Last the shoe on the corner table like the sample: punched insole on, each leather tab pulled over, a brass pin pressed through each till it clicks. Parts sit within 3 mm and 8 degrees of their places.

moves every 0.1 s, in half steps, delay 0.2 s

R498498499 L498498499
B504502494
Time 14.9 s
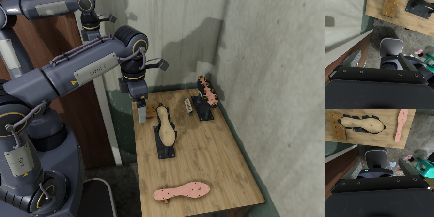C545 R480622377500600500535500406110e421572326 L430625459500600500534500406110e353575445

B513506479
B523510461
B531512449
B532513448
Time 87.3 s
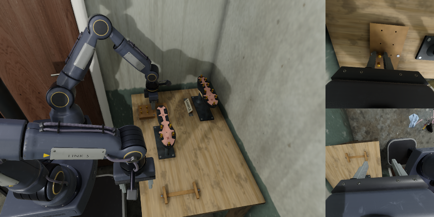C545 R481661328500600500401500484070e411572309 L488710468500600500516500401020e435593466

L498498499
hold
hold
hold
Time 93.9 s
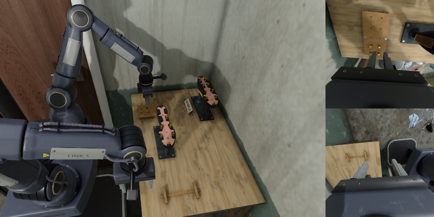C545 R481661328500600500401500484070e411572309 L481692457500600500516500401020e423583461

L498538499
L498526499
L497514501
hold
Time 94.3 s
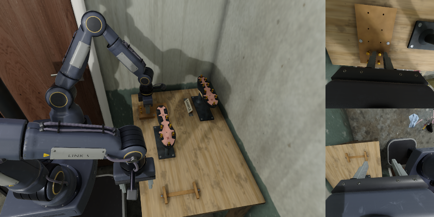C545 R481661328500600500401500484070e411572309 L481708458500600500516500401020e432589462

hold
L498498499500500500480
hold
hold
L500500500
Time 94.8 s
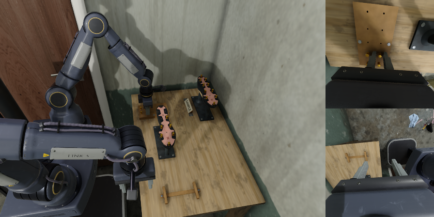C545 R481661328500600500401500484070e411572309 L481710458500600500516500401020e433590463

hold
hold
hold
hold
L497490501
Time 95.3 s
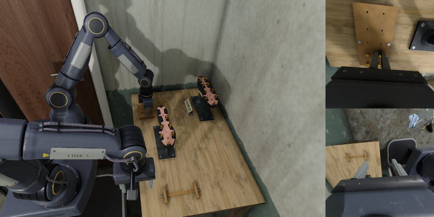C545 R481661328500600500401500484070e411572309 L481710458500600500516500401008e433590463

L497480501
L498472499
L498464499
L498446499
L498426499
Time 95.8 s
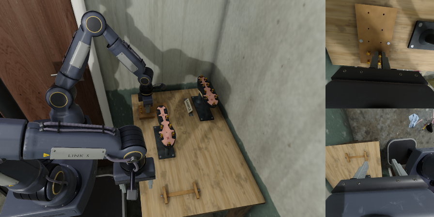C545 R481661328500600500401500484070e411572309 L481708458500600500516500401008e431588462

L499408497
L503402492
L507400478
L515406464
